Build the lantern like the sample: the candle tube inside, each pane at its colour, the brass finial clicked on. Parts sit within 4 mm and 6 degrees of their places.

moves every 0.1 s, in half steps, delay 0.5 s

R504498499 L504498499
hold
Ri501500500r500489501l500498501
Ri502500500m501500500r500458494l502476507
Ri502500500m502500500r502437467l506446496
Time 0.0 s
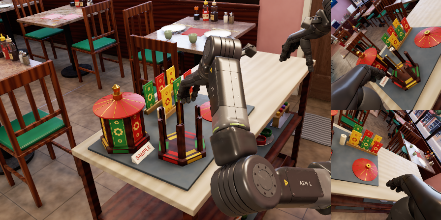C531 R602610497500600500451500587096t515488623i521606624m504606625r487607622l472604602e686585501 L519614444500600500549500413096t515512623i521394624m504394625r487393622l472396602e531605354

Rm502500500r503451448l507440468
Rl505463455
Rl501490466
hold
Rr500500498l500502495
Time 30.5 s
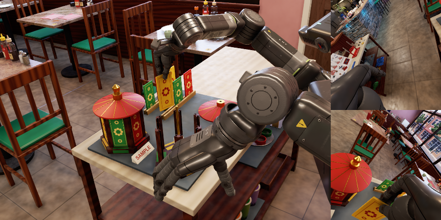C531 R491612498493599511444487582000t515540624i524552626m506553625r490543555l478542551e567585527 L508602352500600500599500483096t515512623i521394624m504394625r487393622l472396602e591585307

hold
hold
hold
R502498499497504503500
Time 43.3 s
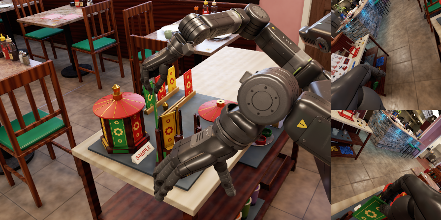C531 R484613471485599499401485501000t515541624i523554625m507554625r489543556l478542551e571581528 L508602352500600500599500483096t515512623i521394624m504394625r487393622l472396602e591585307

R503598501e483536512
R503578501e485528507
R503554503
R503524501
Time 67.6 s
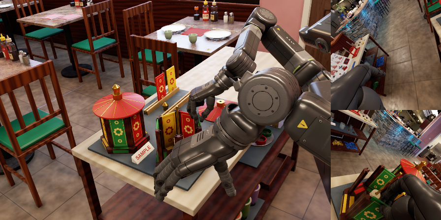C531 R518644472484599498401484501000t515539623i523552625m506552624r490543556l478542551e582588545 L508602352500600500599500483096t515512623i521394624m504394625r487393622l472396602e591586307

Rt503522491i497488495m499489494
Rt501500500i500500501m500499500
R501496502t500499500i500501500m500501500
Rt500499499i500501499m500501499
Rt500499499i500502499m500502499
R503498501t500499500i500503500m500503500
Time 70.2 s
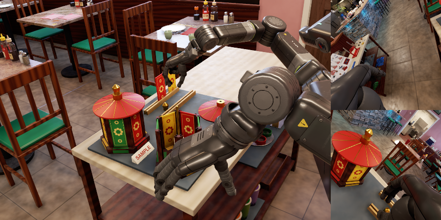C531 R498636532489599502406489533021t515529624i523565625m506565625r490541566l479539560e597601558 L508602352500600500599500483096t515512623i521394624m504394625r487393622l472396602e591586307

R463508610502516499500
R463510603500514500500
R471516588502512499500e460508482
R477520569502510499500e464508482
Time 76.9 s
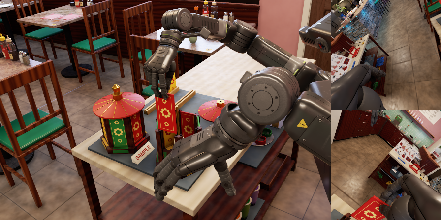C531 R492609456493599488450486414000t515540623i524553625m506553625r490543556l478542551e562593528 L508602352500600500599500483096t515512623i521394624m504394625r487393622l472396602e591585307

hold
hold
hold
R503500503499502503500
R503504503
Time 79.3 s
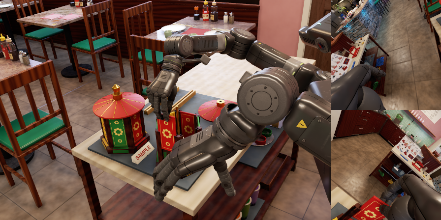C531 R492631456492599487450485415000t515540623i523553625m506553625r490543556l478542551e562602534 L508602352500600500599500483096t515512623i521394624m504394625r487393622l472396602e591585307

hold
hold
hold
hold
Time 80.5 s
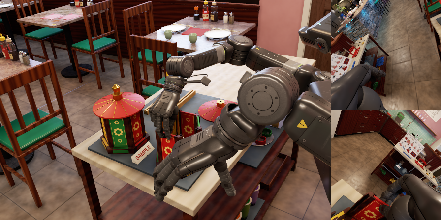C531 R492646456492599487450485415000t515540623i523553625m506553625r490543556l478542551e562610538 L508602352500600500599500483096t515512623i521394624m504394625r487393622l472396602e591586307

R503492501t500499499i500502499m500502499
R503472501500502500500t500492500i500509500m500508500r500499504l500498503
R503446503500506500500t500490501i500509501m500509501l500499503
R503416509500518500500t500493501r501497504l501498505
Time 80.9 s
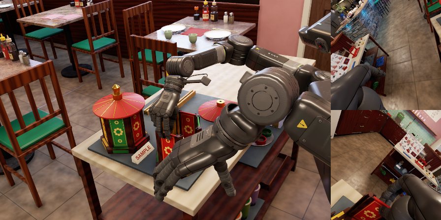C531 R492645456492599487450485415002t515537624i523554626m506554625r490543556l478542551e562610537 L508602352500600500599500483096t515512623i521394624m504394625r487393622l472396602e591586307

R503402522499530498500m500503500r500499505l501500503e527436499
R503410547499538498500r500499505l500500503
R504434573501542497500r500501503l500500503
R504468598501540497500r500500502l500500502
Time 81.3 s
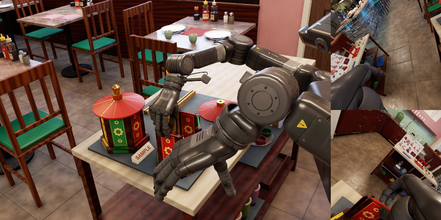C531 R492642456492599487450485415013t515533624i523561625m506561625r490542558l478541552e562609537 L508602352500600500599500483096t515512623i521394624m504394625r487393622l472396602e591586307

R503492613499538498500r500500502
R501508622499536498500l501499501e557506550
R502512624502536499500e558506546
R503514621502534499500e554508541
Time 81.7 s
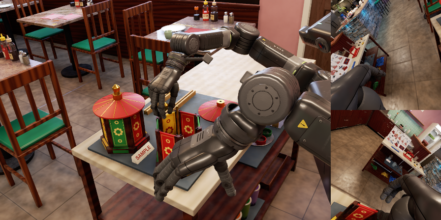C531 R492626462491599489433486427022t515528624i523565626m506565625r490540564l478540557e566599537 L508602351500600500599500483096t515512623i521394624m504394625r487393622l472396602e591585307

R504516623502536499500l500500501
R503514621501534497500
R503516621501534497500
R501516622501534497500e541518526
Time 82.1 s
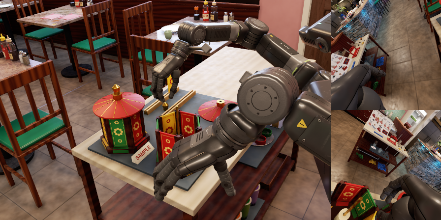C531 R492625484490599491417487446022t515528624i523565626m506565625r490540566l478540559e577597546 L508602352500600500599500483096t515512623i521394624m504394625r487393622l472396602e591585307

R501516622502536499500e539514523
R501514622502534499500e534512518
R501514622501534497500
R503514620499534498500
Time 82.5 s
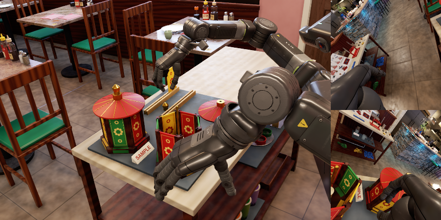C531 R493628508489599494406488467022t515528624i523565626m506565625r490540566l478539560e587600554 L508602352500600500599500483096t515512623i521394624m504394625r487393622l472396602e591585307

R501516620502536499500
R501516622502536499500e515508508
R501514622502536499500
R503514620502534499500
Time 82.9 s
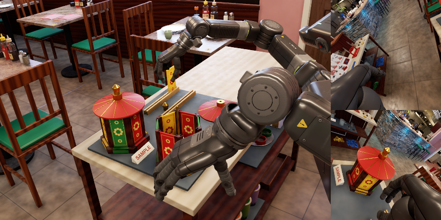C531 R493631532489599497401489490022t515528624i523565626m506565625r490540566l478539560e594604558 L508602352500600500599500483096t515512623i521394624m504394625r487393622l472396602e591586307

R503516620501534497500
R501516620501534497500
R501514620502536499500e479500494
R501516614502534499500e476498491
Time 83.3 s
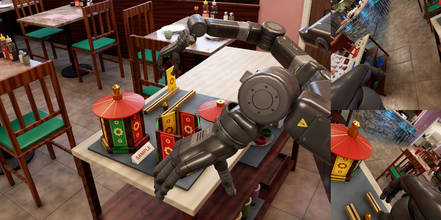C531 R494635556490600500401490513022t515528624i523565626m506565625r490540566l478539560e598607560 L508602352500600500599500483096t515512623i521394624m504394625r487393622l472396602e591585307

R502518605502530499500e469498489
R501522584502524499500
R500524563502520499500
R501516534
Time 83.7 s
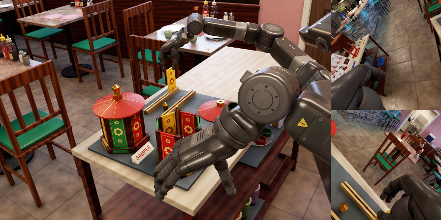C531 R494638579492600502407492536022t515528624i523565626m506565625r490540566l478539560e597608561 L508602352500600500599500483096t515512623i521394624m504394625r487393622l472396602e591585307

R501506515
hold
R501496497
hold
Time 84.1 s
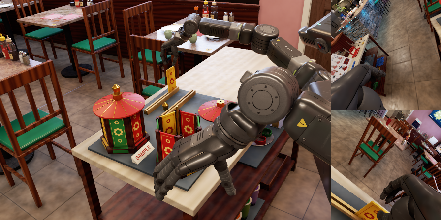C531 R495642598493600504415492553022t515528624i523565626m506565625r490540566l478539560e592608559 L508602352500600500599500483096t515512623i521394624m504394625r487393622l472396602e591586307

hold
hold
R501496496
hold
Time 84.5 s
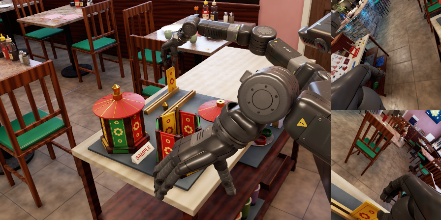C531 R494644602494600504417492555022t515528624i523565626m506565625r490540566l478539560e590609558 L508602352500600500599500483096t515512623i521394624m504394625r487393622l472396602e591586307

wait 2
R501512497t500503500i501496500m500497500
R503524497498502501500t500505500i501494500m500495500
R504534499i500493499m500495500
R502532499t500504500i500493499m500495500
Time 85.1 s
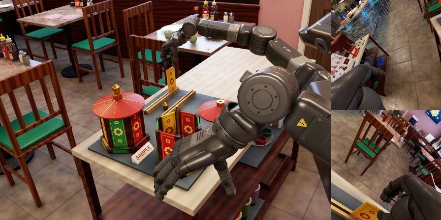C531 R494644601494600505417492555022t515528624i523565626m506565625r490540566l478539560e590609558 L508602352500600500599500483096t515512623i521394624m504394625r487393622l472396602e591586307

R502522499t500504500i500494500m500495500
Rt500504500m500495500
Rt500505500i500495500m500495500
Rt500505500m500495500
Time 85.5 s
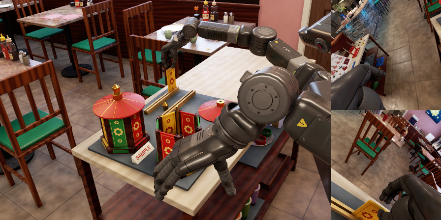C531 R494647601493600504417492556015t515531624i524560626m506562625r490540566l478539560e591610559 L508602352500600500599500483096t515512623i521394624m504394625r487393622l472396602e591586307

Rt501508497i498495498m500497498r500500499l500500499
R502494499t503526488i496487494m499489493r500500497l501500498
R502474499t506541476i494479489m498482488l501500497
R503450495t507543472i494476487m498480487r500500497
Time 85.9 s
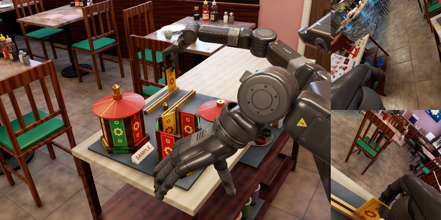C531 R494651601493600504418492556004t515536624i524554626m506556625r490540566l478539560e591612559 L508602352500600500599500483096t515512623i521394624m504394625r487393622l472396602e591586307

R509432476503502501500t507543472i493475486m498479486r500500497l501500498
R519432451503504501500r500500497l500500498e527466504
R529436423500506500500t508542473r500500497l500500498
R534444402500508500500r500500497l500500498
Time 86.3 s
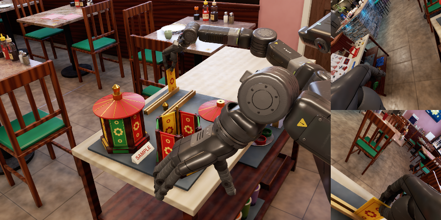C531 R494651601494600504418493556000t515539624i524552626m507553624r490540564l479539558e591612559 L508602352500600500599500483096t515512623i521394624m504394625r487393622l472396602e591586307

R537450392500510500500
R536452388501512502500r500501497l500501498
R538452388500512500500
R537452386500510500500e513470494
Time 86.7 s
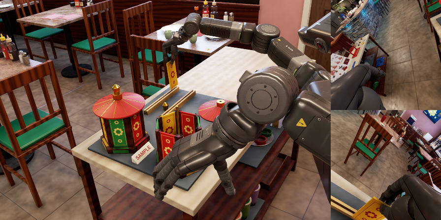C531 R495641597493600505418491557000t514540623i524552626m506553624r490540562l479540556e594608559 L508602352500600500599500483096t515512623i521394624m504394625r487393622l472396602e591586307

R536452388500510500500r500501499l500501499
R535452387500510500500
R536454388499510498500
R536454388499510498500r499501499l500501499e487454475
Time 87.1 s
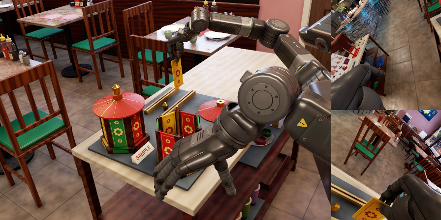C531 R503630575492600506423490563000t514540623i524552625m506553624r490540558l479540553e602604561 L508602352500600500599500483096t515512623i521394624m504394625r487393622l472396602e591586307

R538454388500510500500e485448469
R537452386502510499500e481444462
R533454385500510500500e473444457
R526460383500510500500e466440448
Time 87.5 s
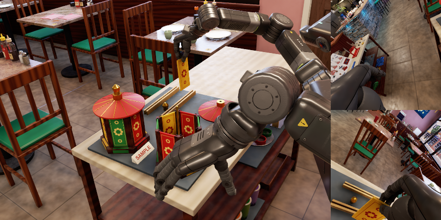C531 R509621553492599507428489568000t514540623i524552625m506553624r490541557l478541552e603599559 L508602352500600500599500483096t515512623i521394624m504394625r487393622l472396602e591585307

R518468384500510500500e460440440
R510474380500510500500e455440429
R499484378500510500500e445446419
R488490377500510500500e440452411
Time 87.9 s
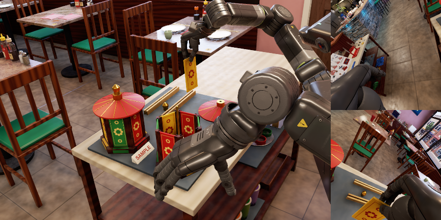C531 R516612532492599509433488573000t514540623i524552625m506553624r490542556l478542551e600589554 L508602352500600500599500483096t515512623i521394624m504394625r487393622l472396602e591586307

R482496379500510500500e437458403
R480498380500510500500e442466397
R480498380500510500500e446470390
R481500382500510500500e461466380
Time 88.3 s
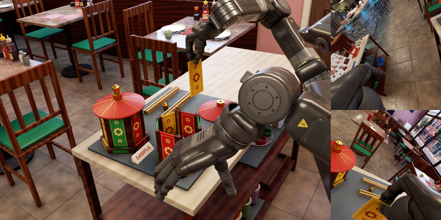C531 R519606508492599510438487577000t514540623i524552625m506553624r490542556l478542551e593578543 L508602352500600500599500483096t515512623i521394624m504394625r487393622l472396602e591585307

R482500386501510502500e470472381
R484502396501510502500e471486389
R486512414501508502500e470502411
R489518436e476508434
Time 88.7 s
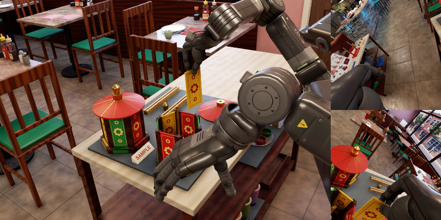C531 R515606484493599511444487582000t514540623i524552625m506553624r490542556l478542551e581569524 L508602352500600500599500483096t515512623i521394624m504394625r487393622l472396602e591585307

R495514466
hold
hold
hold
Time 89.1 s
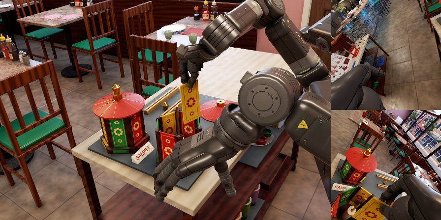C531 R511606462493599512450486585000t514540623i524552625m506553624r490542556l478542551e574564502 L508602351500600500599500483096t515512623i521394624m504394625r487393622l472396602e591585307

hold
Ri493474485m499479487r500501500
hold
R502498506
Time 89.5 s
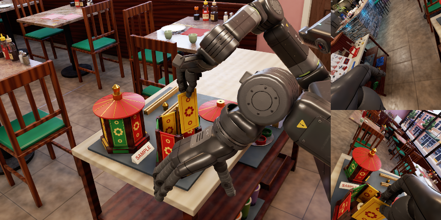C531 R509609456493599513451486586000t514540623i524552625m506553624r490542556l478542551e570566493 L508602352500600500599500483096t515512623i521394624m504394625r487393622l472396602e591585307

hold
hold
R503498501500502500500
hold
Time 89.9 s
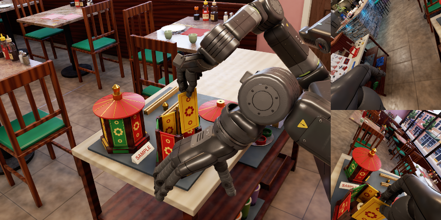C531 R509609456493599512450486586000t514540623i524552625m506553624r490543556l478542551e571565493 L508602351500600500599500483096t515512623i521394624m504394625r487393622l472396602e591585307

hold
R503500501499504504500
R503500501498506507500
R503504501
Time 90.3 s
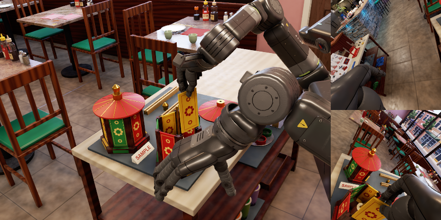C531 R509609456493599512450486586000t514540623i524552625m506553625r490543556l478542551e571565494 L508602352500600500599500483096t515512623i521394624m504394625r487393622l472396602e591585307

R503508503
R503516503500502500500
R501518504
R501512502
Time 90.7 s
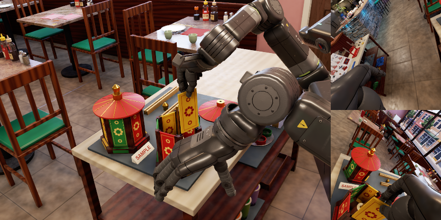C531 R509609456492599512453485587000t514540623i524552625m506553625r490543556l478542551e570566493 L508602352500600500599500483096t515512623i521394624m504394625r487393622l472396602e591585307

hold
R503498501
hold
hold
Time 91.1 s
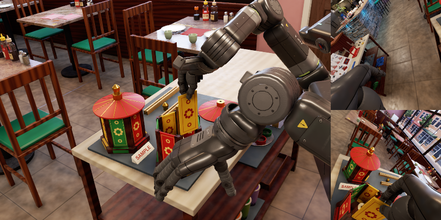C531 R509611456490599512455485588000t514540623i524552625m506553625r490543556l478542551e570566494 L508602352500600500599500483096t515512623i521394624m504394625r487393622l472396602e591585307

R503530501
R503564501
R501594504e474522505
R501600504e473524501
R503606501e470530498
R503600501e466534495
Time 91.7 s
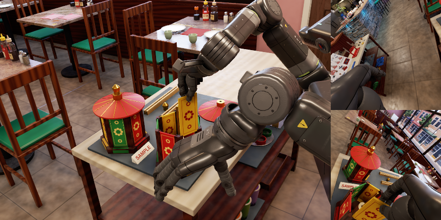C531 R509612456491599512455485588000t514540623i524552625m506553625r490543556l478542551e570566494 L508602352500600500599500483096t515512623i521394624m504394625r487393622l472396602e591585307

R501578502e475528494
R503552501t507541474i493473485
R503526501
hold
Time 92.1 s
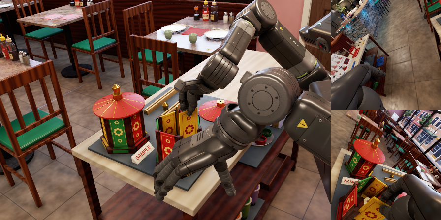C531 R509625456490599512455485588000t514540623i524552625m506553625r490543556l478542551e565570495 L508602352500600500599500483096t515512623i521394624m504394625r487393622l472396602e591585307

hold
hold
Rt503523490i497486494m500489495
R503496501t499500500i500499500m500499500
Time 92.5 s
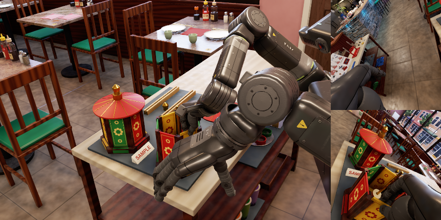C531 R509644456491599512455485588000t514540623i523552625m506553625r490543556l478542551e560576494 L508602352500600500599500483096t515512623i521394624m504394625r487393622l472396602e591585307

Rt500499500i499501500m499501500
Rt499499499i499501499m499501499
Rt500499499i499502499m500502499
R503492501t500498500i499502500m500502500
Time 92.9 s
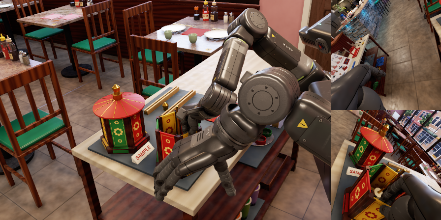C531 R509646456490599512455485588000t514540623i524552626m506553625r490543556l478542551e560576494 L508602352500600500599500483096t515512623i521394624m504394625r487393622l472396602e591585307

R503472503500498500500t500492500i499511500m500509500r500499504l501498502
R507448508t501488501i500515500m500514501l500499502
R522430528497496499500t501484501i500517500m500517501r500498507l500499504
R540428554497496497500t501486501i500515500m500515500l500499503
